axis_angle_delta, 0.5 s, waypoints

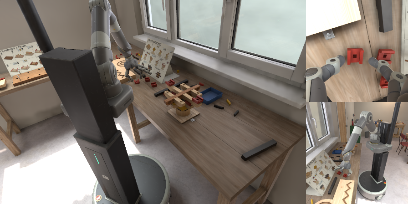R 585 190 52, 10 -12 -99, 64 -76 16, 57, tips 0 -41 176, 30 124 157, 0 39 178, -30 125 157. Base. Camera -518 -621 754, 69 43 -58, 45 -89 -11

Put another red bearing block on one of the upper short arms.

position: 0.0 0.1 -2.2; rotation: 0.48 -0.88 -0.02 0.2; gripper: 3.9; thumb: 0.0 0.9 0.0; index: 0.0 -0.1 0.1; middle: 0.0 -0.9 0.0; ring: 0.0 0.0 0.0
base: 0.0 0.0 0.0
